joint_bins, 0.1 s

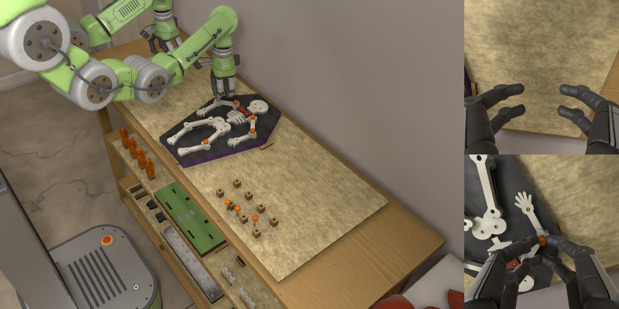R joints -15 29 20 53 135 127 79, 600 -55 71, -1 0 -100, 33 94 -1, 9, tips 19 -11 146, 18 14 146, -18 6 145, -18 -5 145. L joints -3 4 44 64 122 145 42, 540 177 102, 1 0 -100, -14 99 0, 50, tips 18 33 132, 18 -33 132, -18 -33 132, -18 33 132. Torso joints 793. Base. Camera -20 -911 893, 42 55 -72, 80 -60 2

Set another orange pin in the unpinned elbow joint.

128 128 127 128 129 126 129 0 128 126 129 128 131 130 128 131 130 128 125 131 128 128 128 128 128 128 128 101 128 128 128 128 128 128 128 128 128 128 128 128 128 128 128 128
